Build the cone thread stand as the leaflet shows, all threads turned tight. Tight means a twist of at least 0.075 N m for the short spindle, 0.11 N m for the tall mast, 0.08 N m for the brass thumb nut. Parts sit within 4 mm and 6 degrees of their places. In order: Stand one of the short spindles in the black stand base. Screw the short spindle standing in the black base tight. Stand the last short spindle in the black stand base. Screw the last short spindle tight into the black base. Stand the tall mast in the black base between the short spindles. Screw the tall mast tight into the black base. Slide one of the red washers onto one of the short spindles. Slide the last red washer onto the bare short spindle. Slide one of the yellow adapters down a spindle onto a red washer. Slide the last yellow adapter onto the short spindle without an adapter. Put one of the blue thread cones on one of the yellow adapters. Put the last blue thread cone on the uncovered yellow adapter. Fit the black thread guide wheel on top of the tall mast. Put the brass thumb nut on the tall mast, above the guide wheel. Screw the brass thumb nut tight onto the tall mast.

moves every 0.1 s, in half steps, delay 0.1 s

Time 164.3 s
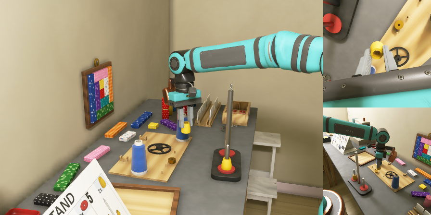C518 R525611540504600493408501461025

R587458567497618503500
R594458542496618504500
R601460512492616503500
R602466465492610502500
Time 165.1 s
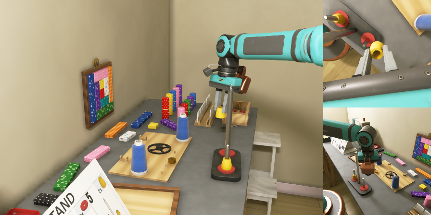C518 R557600543488599492439499579025

R516532472
R505526492500500500500
hold
hold
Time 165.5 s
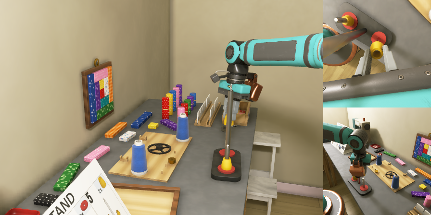C518 R561605536487599491446500584025

hold
hold
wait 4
R501510498
R502524501
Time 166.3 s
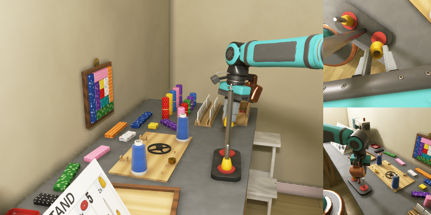C518 R562606536487599491445500584025

R502536501
R500540500
R501540498
R501544498
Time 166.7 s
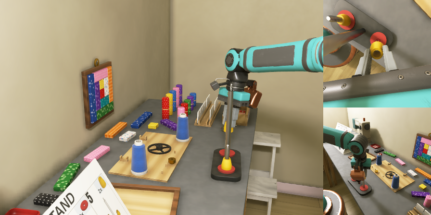C518 R562612537487599491445500584025

R502562497
R502582497
R501578498
R501562498
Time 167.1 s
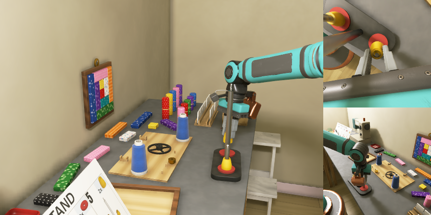C518 R562624537487599491445500584025

R501540498
R501526498
R501516498
R501510498
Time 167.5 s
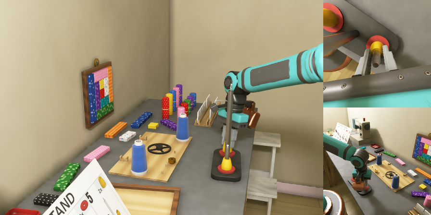C518 R562631537487599491445500584025

hold
hold
hold
R501498498500500500540
